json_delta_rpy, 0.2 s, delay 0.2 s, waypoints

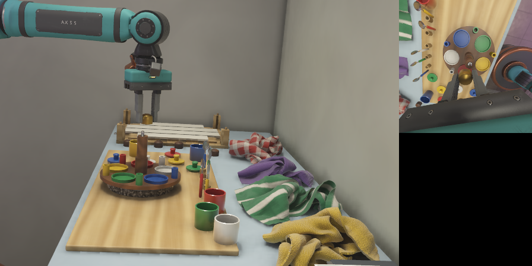R 680 -100 192, 0 1 -100, -87 -50 -1, 31. Camera 797 -1296 428, 2 98 -22, 100 0 7

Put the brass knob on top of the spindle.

{"arm": {"position": {"x": -7.3, "y": -19.0, "z": -6.2}, "rotation": {"roll": -0.7, "pitch": 0.1, "yaw": 5.0}, "grip": 0.00}}
